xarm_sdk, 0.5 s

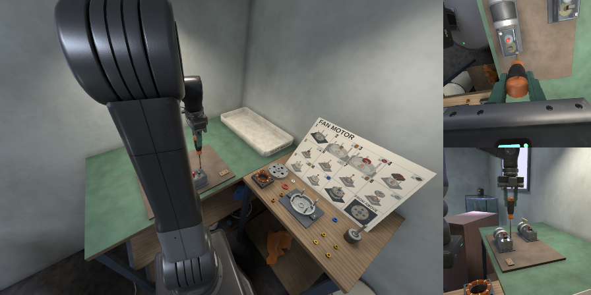R 447 -120 1098, 0 1 -100, 99 12 0, 31. Camera -91 -29 1528, 71 -26 -66, -35 -94 0
arm.set_servo_cartesian([446.6, -120.3, 1097.5, 180.0, -0.3, 97.1])
arm.set_gripper_position(240)

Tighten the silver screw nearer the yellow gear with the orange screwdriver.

arm.set_servo_cartesian([444.3, -121.2, 1095.2, 179.8, 0.0, 29.1])
arm.set_gripper_position(1)
